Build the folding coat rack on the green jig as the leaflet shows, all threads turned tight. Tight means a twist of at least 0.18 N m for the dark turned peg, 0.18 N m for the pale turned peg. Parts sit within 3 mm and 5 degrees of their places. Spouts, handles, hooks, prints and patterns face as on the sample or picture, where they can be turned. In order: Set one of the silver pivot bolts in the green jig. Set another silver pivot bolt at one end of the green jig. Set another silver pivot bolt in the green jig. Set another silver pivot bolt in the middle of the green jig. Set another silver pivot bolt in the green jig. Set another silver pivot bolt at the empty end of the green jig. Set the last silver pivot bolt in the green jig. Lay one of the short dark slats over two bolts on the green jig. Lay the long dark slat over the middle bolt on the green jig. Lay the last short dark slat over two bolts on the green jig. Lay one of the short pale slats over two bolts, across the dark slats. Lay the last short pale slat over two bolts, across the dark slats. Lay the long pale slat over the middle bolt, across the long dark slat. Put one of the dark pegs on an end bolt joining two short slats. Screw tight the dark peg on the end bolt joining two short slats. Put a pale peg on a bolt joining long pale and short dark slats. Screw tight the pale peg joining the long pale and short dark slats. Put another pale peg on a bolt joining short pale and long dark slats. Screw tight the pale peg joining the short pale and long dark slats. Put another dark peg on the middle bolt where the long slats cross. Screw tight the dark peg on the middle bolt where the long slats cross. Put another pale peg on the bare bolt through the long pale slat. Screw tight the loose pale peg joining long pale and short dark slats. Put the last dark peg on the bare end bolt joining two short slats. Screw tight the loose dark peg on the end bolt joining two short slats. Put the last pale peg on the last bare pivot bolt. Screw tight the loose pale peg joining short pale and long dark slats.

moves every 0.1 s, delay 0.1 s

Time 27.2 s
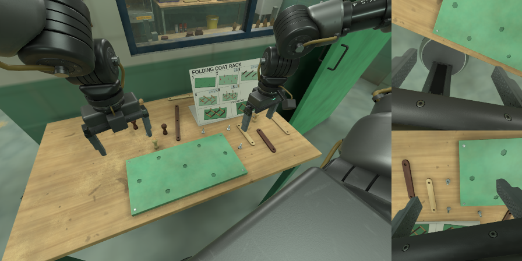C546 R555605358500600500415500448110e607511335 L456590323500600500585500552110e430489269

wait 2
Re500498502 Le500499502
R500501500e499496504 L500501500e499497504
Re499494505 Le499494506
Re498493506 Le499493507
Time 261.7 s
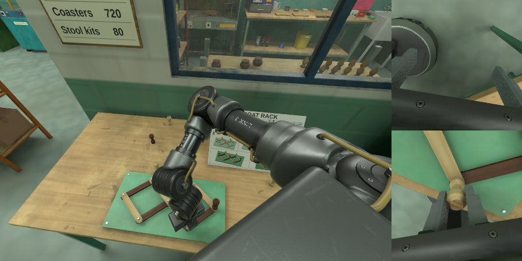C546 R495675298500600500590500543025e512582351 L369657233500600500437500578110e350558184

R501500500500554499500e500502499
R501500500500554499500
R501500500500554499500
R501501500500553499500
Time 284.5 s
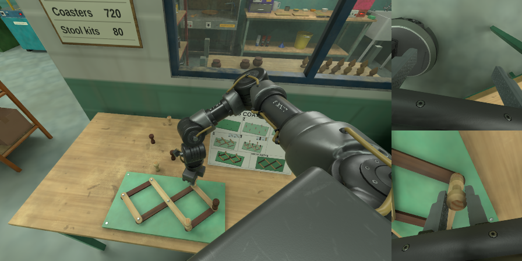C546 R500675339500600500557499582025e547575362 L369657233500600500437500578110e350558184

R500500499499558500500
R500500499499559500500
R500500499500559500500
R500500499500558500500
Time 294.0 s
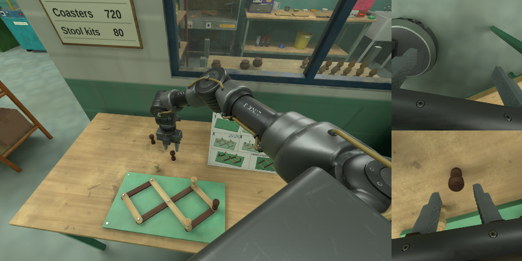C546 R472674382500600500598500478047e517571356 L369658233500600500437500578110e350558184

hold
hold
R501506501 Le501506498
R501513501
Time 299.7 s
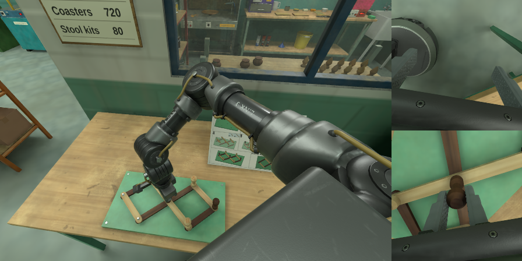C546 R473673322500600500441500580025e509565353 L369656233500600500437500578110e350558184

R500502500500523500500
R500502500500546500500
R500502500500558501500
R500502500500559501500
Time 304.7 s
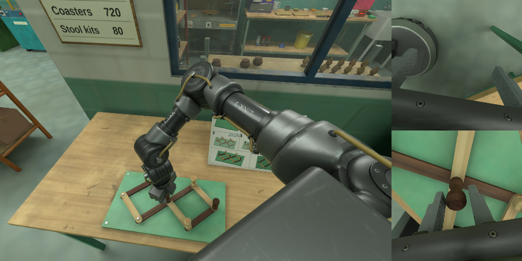C546 R472674322500600500532500595034e508565352 L369656233500600500437500578110e350558183

R500500501500441500500e500501500
R501500500500442499500
R500499500500441500500e500499500
R500499500500442500500
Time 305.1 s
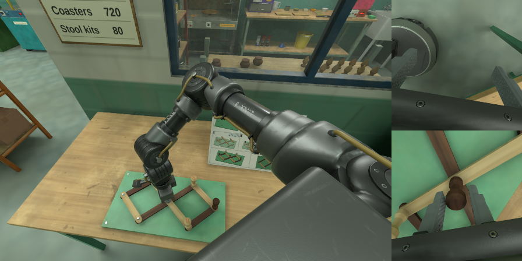C546 R473673322500600500452500587034e508565352 L369656233500600500438500578110e350558183

R500500500500441500500e503504501
R501500500500441500500
R501500500499442500500
R500500500500449500466
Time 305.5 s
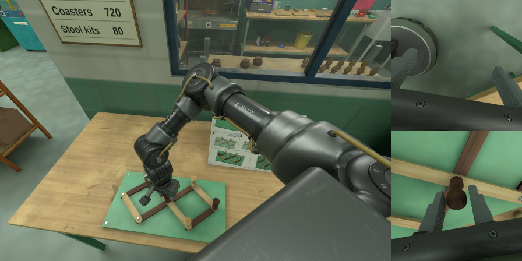C546 R473674322500600500401500513034e508564352 L369656233500600500437500578110e350558183

R499500500500487500500
R500500499500530500500
R500500500500554500500
R501500500500559500500
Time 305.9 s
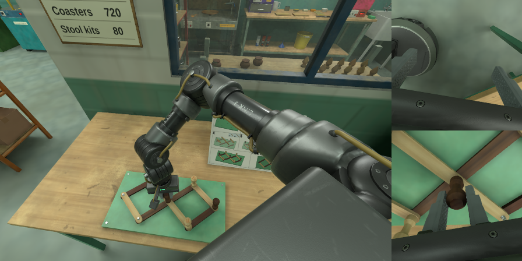C546 R473674322500600500400500502026e508564353 L369656233500600500437500578110e351558184

R501500500500559500500
R500500500500559500500
R500500500500559500500
R500500500500559500500
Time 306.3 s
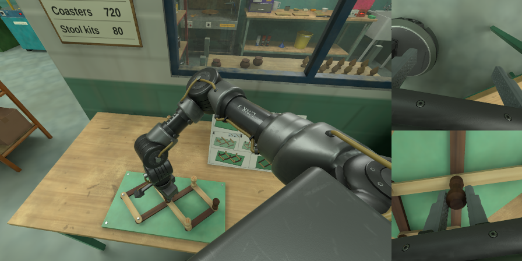C546 R473674322501600500434500575025e511570353 L369656233500600500437500578110e350558183

R500500500500558501500e506510501
R500500500500559501500
R500500500501559500500
R500500500501559500500
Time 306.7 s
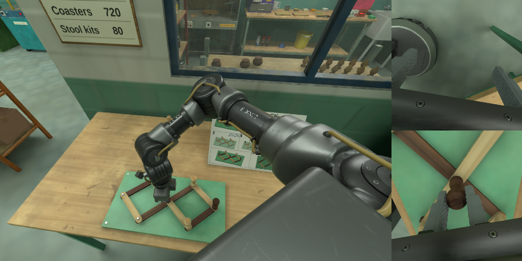C546 R473673322500600500522500597025e515576354 L369656233500600500437500578110e350558183

R500500501501558500500
R500500501500558501500e503503500
R500500501501559500500e499498500
R500500501501559500500
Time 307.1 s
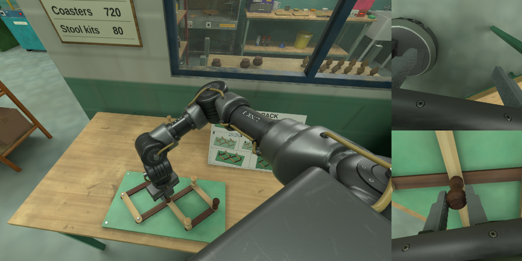C546 R473674322500600500581500558025e517579354 L369656233500600500437500578110e350558183

R500500501501559500500e499499500
R500500501501559500500e498497500
R500500501501559500500e498500499
R500500501500559500500e499499500
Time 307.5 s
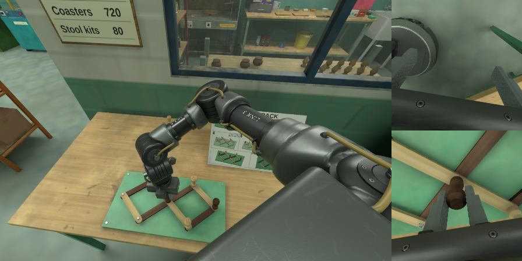C546 R473674322500600500598500479025e516579354 L369656233500600500437500578110e351558183

R501500501500559500500
R501500501500559500500e500499500
R500501500501559500500e497498499
R500501500501559500500
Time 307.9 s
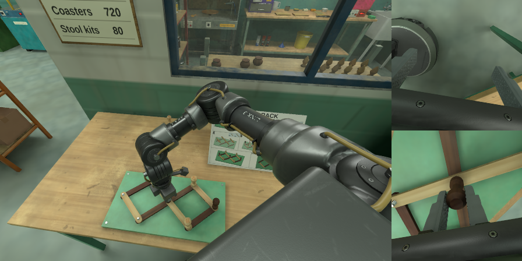C546 R473674322500600500550500413025e517579354 L369656233500600500437500578110e351558183

R500500501501559500500e499499500
R500501501500555500500e500497501
R500500501500535500500
R501500501501515500500
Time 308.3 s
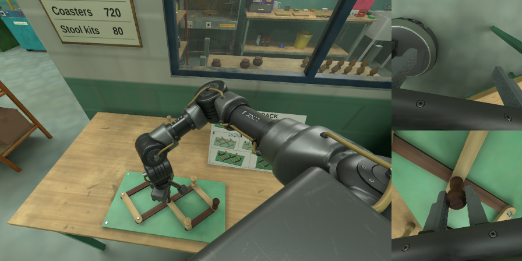C546 R472674322500600500471500404025e516579354 L369656233500600500437500578110e350558184

hold
hold
R500500501500477500510
R500500501500453500509
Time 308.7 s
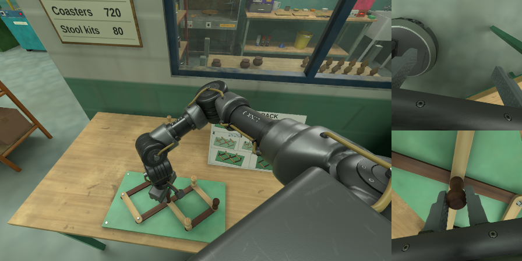C546 R473674322500600500461500408025e517579354 L369656233500600500437500578110e350558184

R500500500501442500500e493488500
R501500499501441500500
R500500499500441500500
R500500499500441499500e492487499
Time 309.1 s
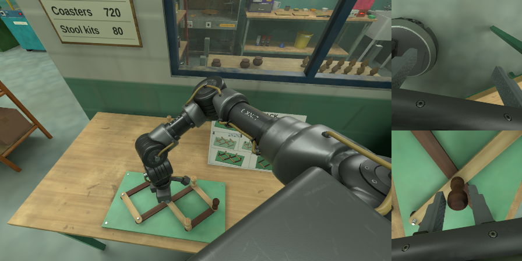C546 R473674322500600500540500408034e514574354 L369656233500600500437500578110e350558183

R500500500500442500500
R501500500500441500500e492485499
R501500500500441500500
R500499500500441500500
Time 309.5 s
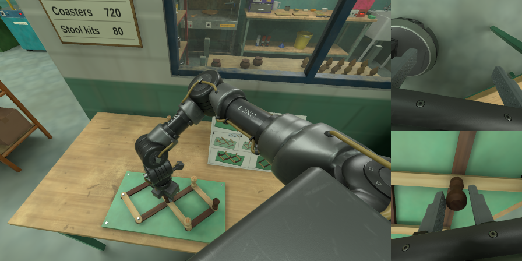C546 R473674322500600500591500458034e511570353 L369656233500600500437500578110e350558183

R500499500500442500500
R500500500500441500500e495494498
R500500501500441500500
R500500500500441500500e499501499
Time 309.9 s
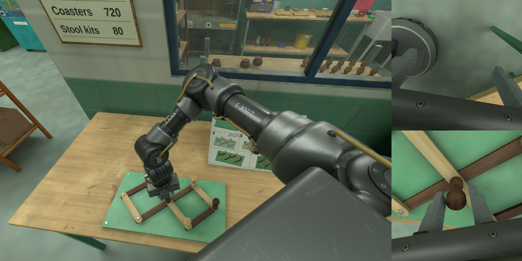C546 R473674322500600500592500538034e509566353 L369656233500600500437500578110e350558183

R501500500500441500500
R501500500500441500500e503504501
R500500501500441500500
R500500500500441499500e500501500
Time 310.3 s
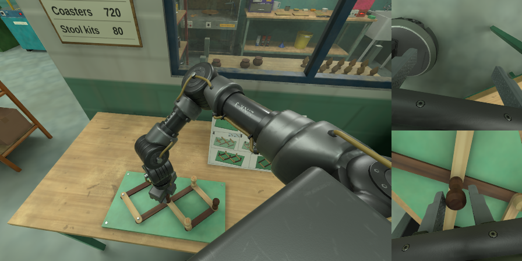C546 R473674322500600500533500594034e508566353 L369656233500600500437500578110e350558183

R500500500500441500500e500500500
R500500499500442500500
R500500500500441500500e500500500
R500500500500441500500
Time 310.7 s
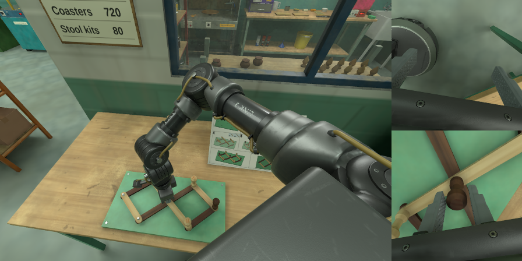C546 R473674322500600501444500583034e508565352 L369656233500600500438500578110e350558183

R500500500500441500500e502501501
R500499500500441500500e502501501
R500500500500441499500
R501501500500449499466
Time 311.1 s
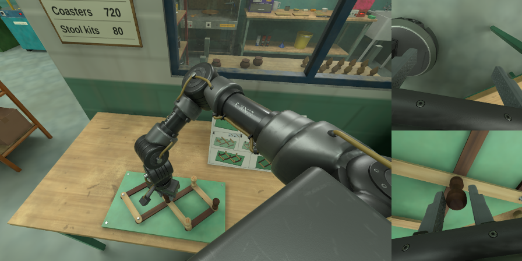C546 R472674322500600500403500524034e508566352 L369656233500600500437500578110e350558183

R500500500500488500500
R500499500500530500500
R501499500500553500500
R500500501500558500500
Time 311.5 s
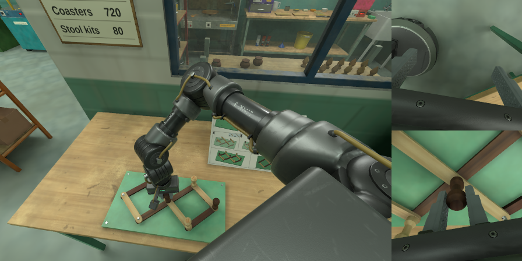C546 R473674322501600500401501512025e509567353 L369656233500600500437500578110e351558183

R500500501500559501500
R500500500500559501500e508511502
R500500500501559500500
R500500500501559500500
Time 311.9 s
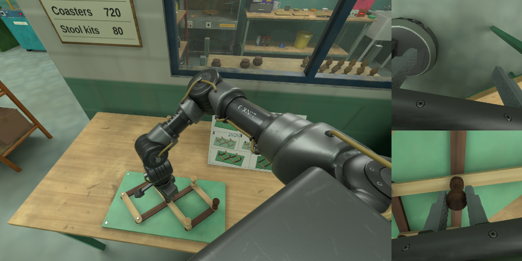C546 R472674322500600500434500575025e512571354 L369656233500600500437500578110e350558183

R500500501501559500500
R500500501501559501500
R500500501501559501500
R500500501501559500500
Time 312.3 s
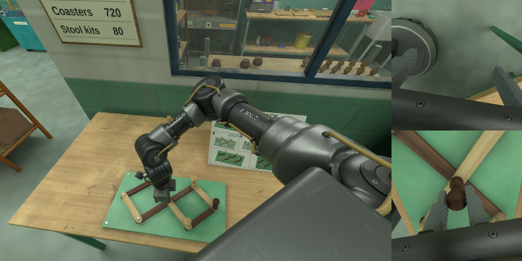C546 R473674322501600500512500599025e515576354 L369656233500600500437500578110e351558184

R500500501501558500500e504509500
R500500501501558500500e500501500
R500500501501559500500e499498500
R500500501501559500500
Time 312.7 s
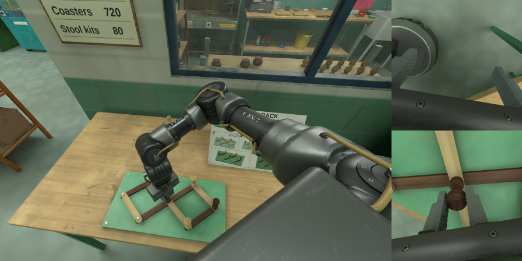C546 R473674322500600500581500558025e517579354 L369656233500600500438500578110e350558183

R501500501501559500500e498498500
R501500501501559500500
R501500501501559500500e497496500
R500500500500559500500e498497500
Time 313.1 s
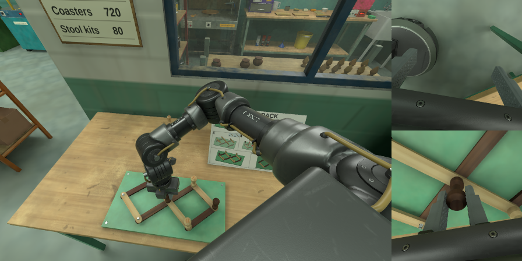C546 R473674322500600500595500469025e517579354 L369656233500600500438500578110e350558183

R500500501500559500500
R500500500500559500500e498499499
R500500500500559500500
R500500500500559500500e500500500
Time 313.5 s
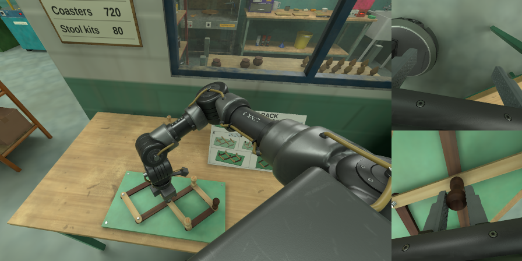C546 R472674322500600500541500409025e516579354 L369656233500600500437500578110e350558183

R500500500500559500500e498497500
R500500501500555500500
R500500501501535500500
R501500501501514500500
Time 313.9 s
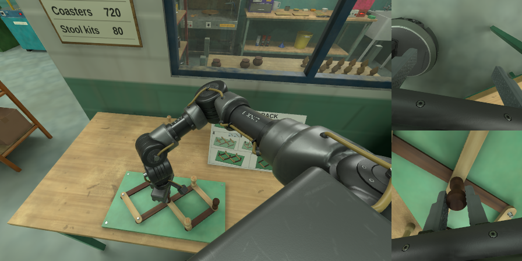C546 R472674322501600500471500404025e516579354 L369656233500600500437500578110e350558183

hold
hold
R500500501500477500510
R500500501500454500509e493488500
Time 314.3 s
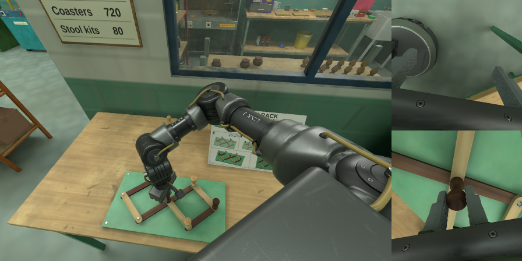C546 R473674322500600500459500409025e517580354 L369656233500600500437500578110e350558183

R500500500501442500500
R500499499501441500500
R500499499500441500500
R500499500500442500500e494487500
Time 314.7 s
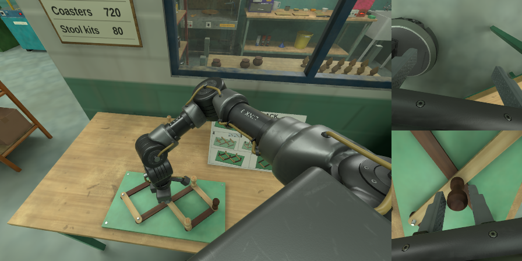C546 R472674322500600501530500405034e514576354 L369656233500600500437500578110e350558183

R501500500500442500500
R501500500500441499500
R501500499500441499500e491486498
R499500500500441500500
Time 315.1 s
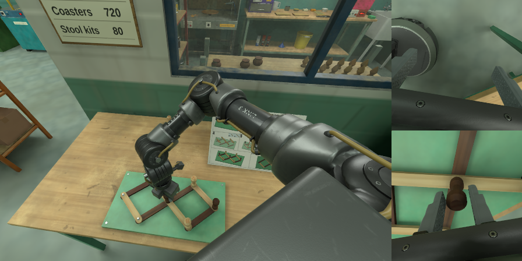C546 R473674322501600500590500457034e512571353 L369656233500600500437500578110e350558183

R500500500500441500500
R500500500499442500500
R501500500499441500500e499496500
R500500501500441500500
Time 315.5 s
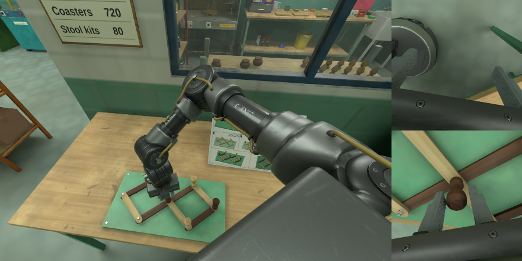C546 R473675322501600500592499538034e508566352 L369656233500600500437500578110e350558184

R501500500500441500500e500500500
R500499500500442500500e502502501
R500500499500442500500e503505501
R500500500500442500500
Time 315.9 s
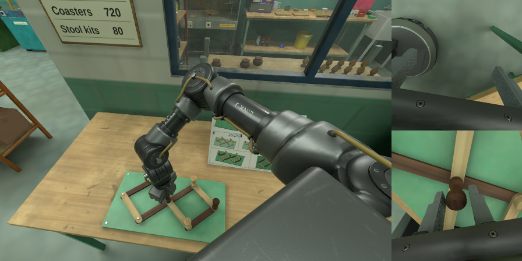C546 R473674322500600500524500597034e508566352 L369656233500600500437500578110e350558183

R500500500500441500500e500500500
R500499501500442500500
R501500500500441500500e502501501
R500500500500441500500e502501501
